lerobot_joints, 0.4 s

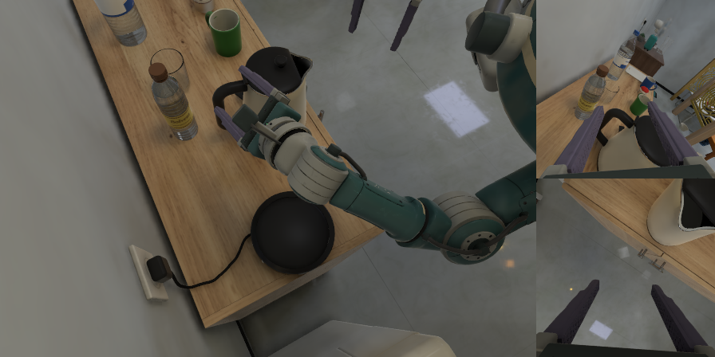R joints 90 11 -72 83 -90 103 -2, 350 -7 226, -1 10 -100, 96 -28 -4, 80. L joints 48 42 -17 73 -92 58 -5, 550 235 272, 73 -59 -35, -35 -76 55, 67. Torso joints 559. Camera 388 533 726, 12 -35 -93, -95 -31 -1
{"right_j1.pos": 90.0, "right_j2.pos": 11.0, "right_j3.pos": -72.1, "right_j4.pos": 82.5, "right_j5.pos": -90.0, "right_j6.pos": 102.6, "right_j7.pos": -2.0, "right_grip.pos": 100, "left_j1.pos": 48.4, "left_j2.pos": 41.6, "left_j3.pos": -16.5, "left_j4.pos": 72.8, "left_j5.pos": -92.5, "left_j6.pos": 58.4, "left_j7.pos": -5.3, "left_grip.pos": 84, "t1.pos": 558.6}

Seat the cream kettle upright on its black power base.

{"right_j1.pos": 90.5, "right_j2.pos": 10.8, "right_j3.pos": -71.5, "right_j4.pos": 82.2, "right_j5.pos": -89.8, "right_j6.pos": 103.3, "right_j7.pos": -2.0, "right_grip.pos": 100, "left_j1.pos": 49.0, "left_j2.pos": 41.6, "left_j3.pos": -16.5, "left_j4.pos": 72.9, "left_j5.pos": -92.8, "left_j6.pos": 58.8, "left_j7.pos": -4.7, "left_grip.pos": 84, "t1.pos": 516.2}
